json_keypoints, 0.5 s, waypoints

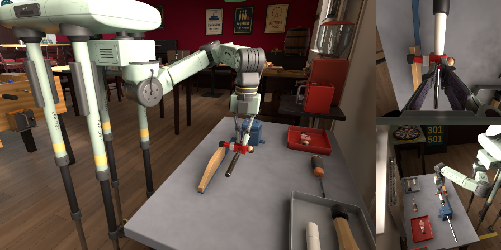R 598 7 882, 0 0 -100, 100 4 0, 8. Base. Camera 700 -639 1177, -39 85 -36, 91 41 -1
{"arm": {"points": [598.2, 6.6, 1002.0, 584.6, 6.5, 882.0, 612.1, 7.5, 882.0]}, "base": [0.0, 0.0, 0.000]}

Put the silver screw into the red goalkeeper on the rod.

{"arm": {"points": [592.5, 9.7, 997.3, 584.2, 18.5, 877.3, 601.2, -0.2, 877.4]}}
